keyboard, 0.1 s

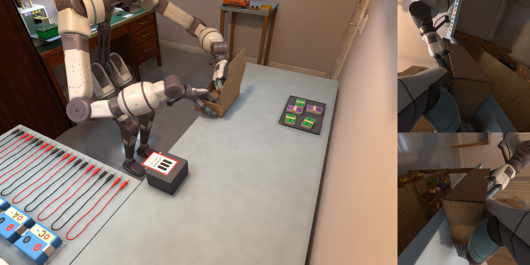R 76 712 973, 70 58 -41, 48 3 88, 10, tips 22 43 152, 29 75 153, 5 72 157. L 161 720 1168, 55 76 -34, 49 4 87, 67, tips 21 -16 153, 27 -107 154, 6 -100 154. Base. Camera 1582, -1 66 75, 100 1 0

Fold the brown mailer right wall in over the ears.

R> d1 r1 w1 i1 j1 z9 thumb 0 -4 0 index 0 5 0 middle 1 4 -1 L> d3 r4 s1 l1 x6
